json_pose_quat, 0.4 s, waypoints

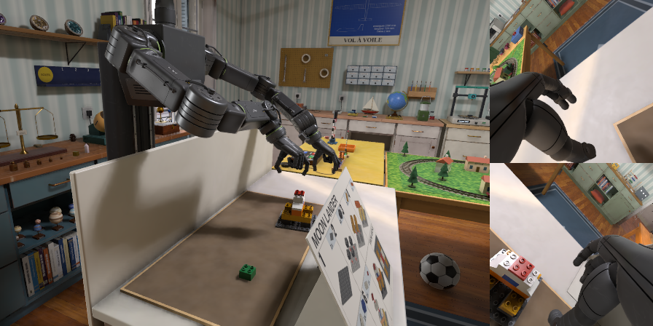R 495 -2 198, 1 0 -100, 100 4 1, 43, tips 12 1 99, 13 77 100, 6 37 62, -8 34 55, -18 33 48. L 578 250 150, 0 0 -100, -100 -5 0, 56, tips 13 -5 104, 20 -73 105, 5 -73 105, -9 -33 56, -18 -32 50. Base. Camera 643 -920 481, -30 91 -27, 95 32 3
{"right": {"position": [0.495, -0.002, 0.198], "rotation": [0.001, 0.692, 0.722, 0.004], "gripper": 0.043, "thumb": [0.012, 0.001, 0.099], "index": [0.013, 0.077, 0.100], "middle": [0.006, 0.037, 0.062], "ring": [-0.008, 0.034, 0.055], "little": [-0.018, 0.033, 0.048]}, "left": {"position": [0.578, 0.250, 0.150], "rotation": [0.001, 0.724, -0.689, 0.000], "gripper": 0.056, "thumb": [0.013, -0.005, 0.104], "index": [0.020, -0.073, 0.105], "middle": [0.005, -0.073, 0.105], "ring": [-0.009, -0.033, 0.056], "little": [-0.018, -0.032, 0.050]}, "base": [0.000, 0.000, 0.000]}

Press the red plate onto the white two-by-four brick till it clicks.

{"right": {"position": [0.477, -0.042, 0.207], "rotation": [0.001, 0.691, 0.723, -0.003], "gripper": 0.042, "thumb": [0.012, 0.002, 0.099], "index": [0.013, 0.076, 0.100], "little": [-0.018, 0.033, 0.049]}, "left": {"position": [0.579, 0.250, 0.149], "rotation": [-0.002, 0.725, -0.689, -0.001], "middle": [0.005, -0.074, 0.105]}}
